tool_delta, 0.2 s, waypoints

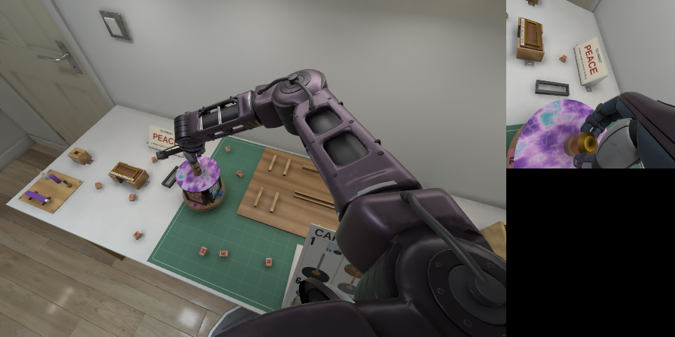R -178 559 419, 9 98 -19, -40 21 89, 22, tips 11 22 104, 20 56 105, 6 57 105, -8 33 50, -18 34 45. Base. Head -26 54. Camera 1547, 0 81 59, 100 0 0

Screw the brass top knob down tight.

R500501498500508535485t504522493i498490497m499489496r500500499l500500499 B500500500 E501500
